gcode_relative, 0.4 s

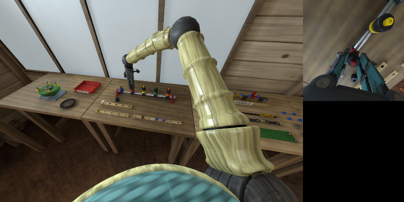R 922 -165 115, 0 1 -100, -98 21 0, 30. Head -22 43. Camera 127 -32 666, 67 -28 -69, -38 -93 0

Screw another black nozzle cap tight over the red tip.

G91 G1 X0.0 Y-0.4 Z1.9 A0.1 B0.0 C0.1 S44.4
